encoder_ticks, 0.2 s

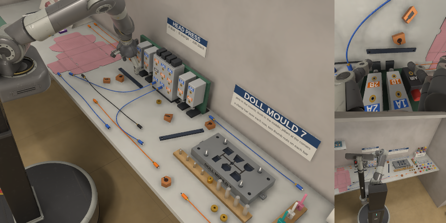R joints 29 57 50 109 -77 35 -46, 625 139 117, 20 20 -96, -14 98 17, 96, tips 0 -61 176, 30 125 157, 0 59 178, -30 124 157. Torso joints 866. Base. Camera -28 -1224 1107, 42 62 -66, 86 -51 6
2383,2698,2612,3283,1170,2451,1527,96,0,-61,176,30,125,157,0,59,178,-30,124,157,866,0,0,2048

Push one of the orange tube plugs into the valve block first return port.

2311,2706,2621,3253,1156,2477,1571,96,0,-61,176,30,124,156,0,58,178,-30,124,157,865,0,0,2048
